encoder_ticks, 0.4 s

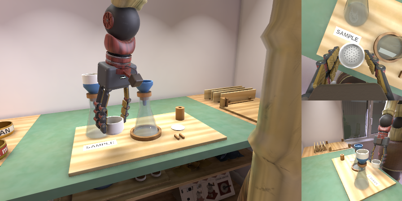R joints -52 7 32 109 -3 14 5, 370 425 116, 20 23 -95, 76 -65 0, 65. Torso joints 212. Camera -109 263 310, 96 9 -26, 8 -100 -3
1460,2130,2413,3284,2014,2212,2104,65,212

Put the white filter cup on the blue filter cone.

1489,2059,2346,3281,2009,2359,2135,62,212
